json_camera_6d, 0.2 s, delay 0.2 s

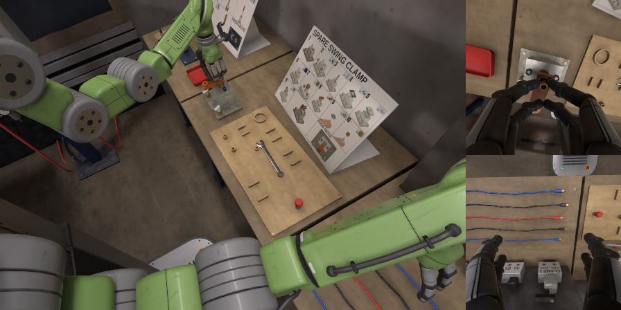R 305 178 494, 13 54 83, -46 -71 53, 126, tips 18 -74 147, 18 74 147, -18 74 147, -18 -74 147. L -66 -299 1011, 14 54 83, 63 61 -49, 10, tips 19 13 146, 18 -13 146, -18 -7 144, -18 7 144. Base. Camera 817, -14 -54 -83
{"right": {"position": [0.305, 0.178, 0.494], "rotation": [-0.878, 0.453, -0.153, -0.459, -0.709, 0.535], "gripper": 0.126, "thumb": [0.018, -0.074, 0.147], "index": [0.018, 0.074, 0.147], "middle": [-0.018, 0.074, 0.147], "ring": [-0.018, -0.074, 0.147]}, "left": {"position": [-0.066, -0.299, 1.011], "rotation": [0.767, -0.589, 0.254, 0.627, 0.605, -0.491], "gripper": 0.010, "thumb": [0.019, 0.013, 0.146], "index": [0.018, -0.013, 0.146], "middle": [-0.018, -0.007, 0.144], "ring": [-0.018, 0.007, 0.144]}, "base": [0.000, 0.000, 0.000]}

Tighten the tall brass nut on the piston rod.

{"right": {"position": [0.305, 0.178, 0.493], "rotation": [-0.878, 0.453, -0.154, -0.459, -0.709, 0.535], "gripper": 0.126, "thumb": [0.018, -0.074, 0.147], "index": [0.018, 0.074, 0.147], "middle": [-0.018, 0.074, 0.147], "ring": [-0.018, -0.074, 0.147]}, "left": {"position": [-0.055, -0.293, 1.007], "rotation": [0.065, -0.844, 0.533, 0.989, -0.016, -0.147], "gripper": 0.016, "thumb": [0.019, 0.015, 0.146], "index": [0.018, -0.016, 0.146], "middle": [-0.018, -0.011, 0.144], "ring": [-0.018, 0.010, 0.144]}, "base": [0.000, 0.000, 0.000]}
